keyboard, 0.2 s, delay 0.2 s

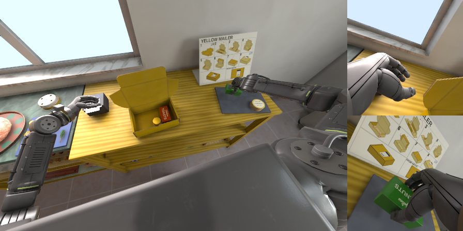R 369 524 522, 5 98 17, 22 -18 96, 51, tips 13 6 104, 18 69 105, 3 70 105, -11 70 102, -24 75 92. L -373 444 354, 75 47 46, 52 0 -85, 22, tips 13 -22 105, 18 -57 105, 3 -57 105, -11 -57 102, -23 -59 92. Base. Head -17 58. Camera 632, 0 85 53, 100 0 0

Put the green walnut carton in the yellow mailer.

R> a45 s15 q3 x15
